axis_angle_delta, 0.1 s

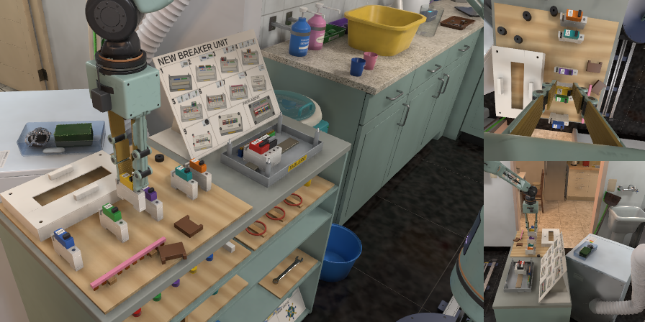R 726 609 975, 1 0 -100, -100 0 -1, 43. Base. Camera 85 1038 1511, 52 -65 -55, -75 -65 6

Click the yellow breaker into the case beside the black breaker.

position: -0.2 -2.3 3.7; rotation: -0.43 0.90 -0.03 0.5; gripper: 3.1
base: 0.0 0.0 0.0
